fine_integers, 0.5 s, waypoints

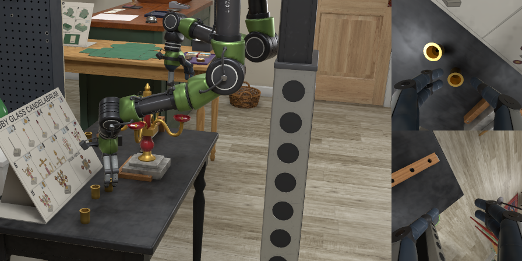R 305 -349 961, -22 -42 -88, -35 -81 47, 65, tips 0 -42 146, 12 40 146, -12 40 147. L 409 179 783, 0 0 -100, 49 -87 0, 48, tips 0 33 145, 12 -32 147, -12 -32 147. Base. Camera -165 1730 1491, 19 -93 -32, -98 -21 3
30549,-34944,96094,25989,-5559,-1741,6493,0,-4163,14557,1152,4038,14650,-1151,4042,14655,40899,17911,78268,-30344,-8030,-17,4810,0,3303,14546,1152,-3226,14686,-1151,-3208,14688,0,0,0

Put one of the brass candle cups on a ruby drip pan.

30555,-34936,96047,26058,-5533,-1749,6522,0,-4227,14555,1151,4069,14652,-1151,4073,14657,40887,17903,76810,-30355,-8036,-25,3218,0,2293,14402,1151,-2367,14541,-1151,-2332,14543,-46,22,1
